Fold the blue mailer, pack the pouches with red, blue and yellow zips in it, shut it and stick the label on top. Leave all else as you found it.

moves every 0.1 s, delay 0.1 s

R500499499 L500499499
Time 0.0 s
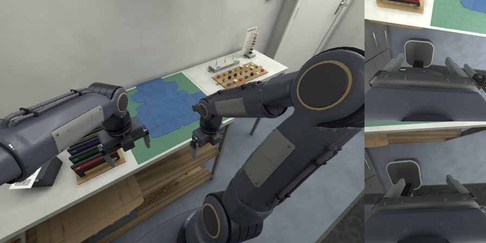C548 R523647342500600500583500556110e552535292 L458622321500600500583500556110e440536249 E466548

B500497500
B500490499
B501479499
B501469498
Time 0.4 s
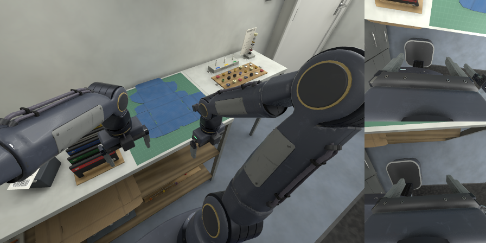C548 R523647342500600500583500556110e552535292 L459622321500600500583500556110e440536249 E466548

L502500500 B501459498
B501452497
B501444496
B501439496
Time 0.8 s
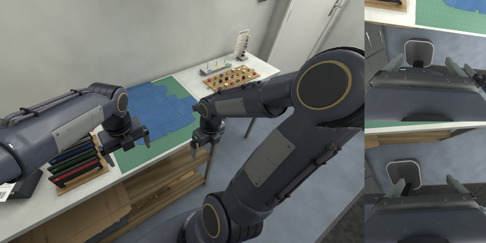C548 R523647342500600500583500556110e550535291 L459622321500600500583500556110e438536248 E466548

B501435496
B502432496
B502433496
B501433496
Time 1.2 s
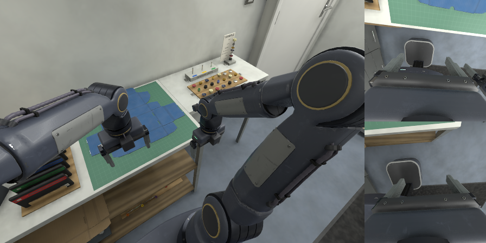C548 R523647342500600500583500556110e549535290 L458622321500600500583500556110e437536247 E466548

B501436496
R500499498 B501441496
B501447496
B501454497
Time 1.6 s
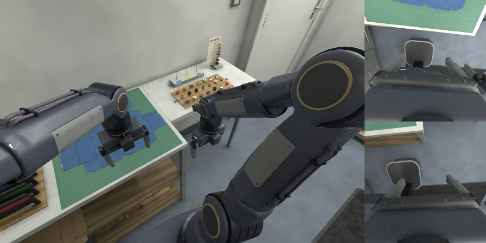C548 R523647342500600500583500556110e549535290 L458622320500600500583501556110e437536247 E466548

B501461498
B501470498
B501481499
B500491499
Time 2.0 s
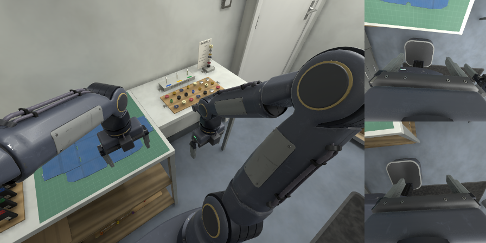C548 R522647341500600500583500556110e550535291 L458622320500600500583501556110e438536248 E466548

hold
hold
hold
hold
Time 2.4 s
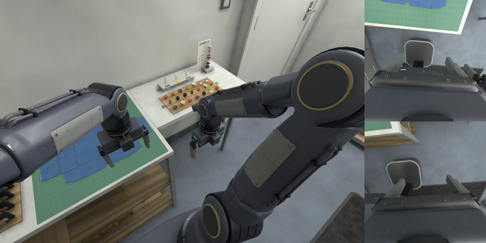C548 R523647342500600500583500556110e552535293 L458622320500600500583500556110e440536249 E466548

hold
hold
hold
R500500499 L500500499
R500504499e500505501 L500505499e500505500
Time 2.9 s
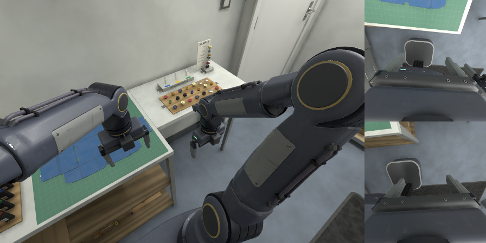C548 R523647342500600500583500556110e552535292 L458622321500600500583500556110e440536250 E466548

R500511499e500512500 L500511499e500512500
R500517498e500518500 L499517498e500518500
R499522498e499521502 L499522498e500521501
R500526499e498522504 L500526498e500522502
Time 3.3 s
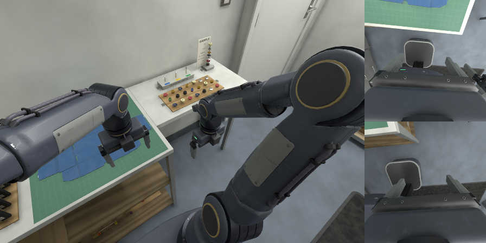C548 R523647342500600500583500556110e552535293 L458622321500600500583500556110e440536250 E466548

R500522499e499521502 L500523499e500521501
R500519498e500520500 L500519499e500520500
R500518498e500520500 L500518498e500520500
R499520499e500521501 L500519498e500520500
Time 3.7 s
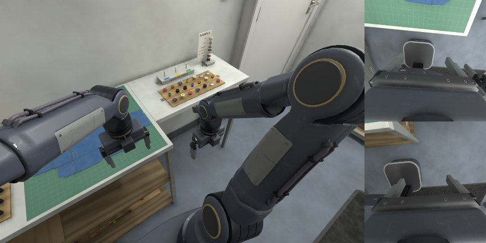C548 R523649342500600500583500556110e552534294 L458624321500600500583500556110e440535250 E466548

R499520499e500521500 L499520499e500521500
R500521499e500521500 L499521499e500522500
R500518499e501521499 L500519498e500521500
R500520499e500521500 L500520498e500521500
